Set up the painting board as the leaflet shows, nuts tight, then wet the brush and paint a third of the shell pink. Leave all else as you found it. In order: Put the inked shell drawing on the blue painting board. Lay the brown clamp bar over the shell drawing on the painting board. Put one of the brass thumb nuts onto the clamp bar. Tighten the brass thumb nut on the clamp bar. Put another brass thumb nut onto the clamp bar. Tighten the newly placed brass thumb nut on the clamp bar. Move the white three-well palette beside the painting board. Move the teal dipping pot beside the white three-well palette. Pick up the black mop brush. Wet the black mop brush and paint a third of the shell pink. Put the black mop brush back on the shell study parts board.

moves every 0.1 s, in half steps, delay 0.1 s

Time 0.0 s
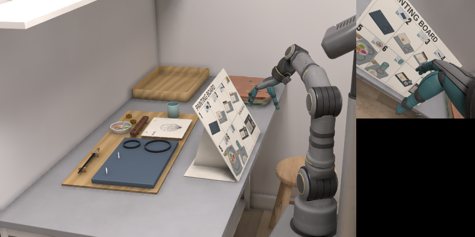C523 R567672686500600500411500546080t513490603i518589604m503590605e596637600

hold
R498498500
R498490500e500490500
R498478500e500478500
R500466502e500464500
R500454502e500454500
R500442502e500448502
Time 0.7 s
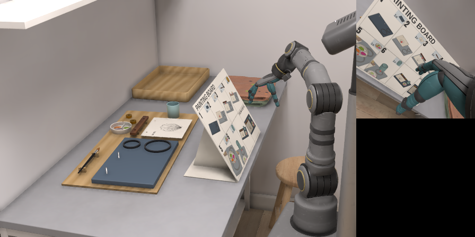C523 R567668686500600500411500546080t513490603i518589604m503590605e596635600

R498434502e500444502
R498434500e500442502
R498438500e500442500
R500442500e500442500
R500442502e500442500
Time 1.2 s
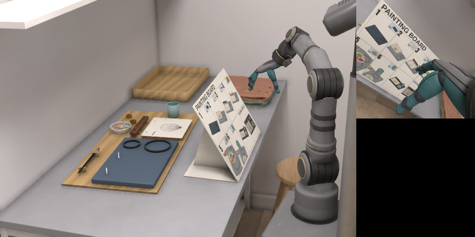C523 R567655686500600500411500546080t513490603i518589604m503590605e596622600

R500442502e500442500
R498440502e500442500
R498440500e500442500
R498444500e500442500
R498444500e500442500
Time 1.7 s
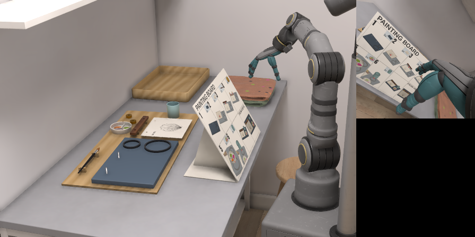C523 R567643686500600500411500546080t513490603i518589604m503590605e596610600

R498442502e500442500
R498440502e500442500
R500442502e500442500
R500444502e500442500
R500442500e500442500
